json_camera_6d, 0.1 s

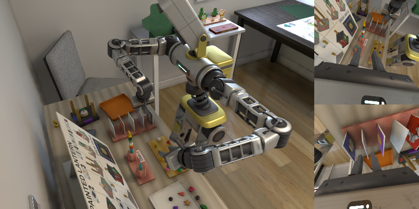R -88 27 1349, -16 50 85, -89 29 -34, 24. L 35 174 950, -47 3 88, 81 -38 44, 32. Base. Camera 1003, -1 -77 -64
{"right": {"position": [-0.088, 0.027, 1.349], "rotation": [0.421, 0.812, -0.404, -0.893, 0.294, -0.340], "gripper": 0.024}, "left": {"position": [0.035, 0.174, 0.950], "rotation": [-0.351, -0.923, -0.155, 0.810, -0.383, 0.443], "gripper": 0.032}, "base": [0.000, 0.000, 0.000]}

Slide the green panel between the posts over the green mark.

{"right": {"position": [-0.089, 0.028, 1.350], "rotation": [0.420, 0.812, -0.405, -0.894, 0.293, -0.340], "gripper": 0.024}, "left": {"position": [0.035, 0.174, 0.950], "rotation": [-0.351, -0.923, -0.156, 0.810, -0.383, 0.443], "gripper": 0.032}, "base": [0.000, 0.000, 0.000]}
